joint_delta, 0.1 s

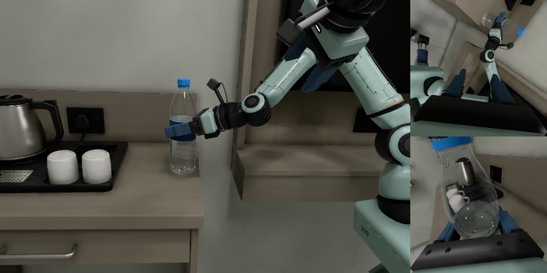R joints 14 16 21 115 40 -47 130, 512 -270 947, 89 -33 -33, -35 -94 1, 71. L joints -80 -1 -54 86 22 75 -142, 292 4 1145, 1 -75 -67, 33 -62 71, 56. Torso joints 229. Camera 494 509 1199, -8 -94 -33, -100 7 4

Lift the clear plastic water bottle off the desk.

R447477530593552402510494 L526613495401493589457500
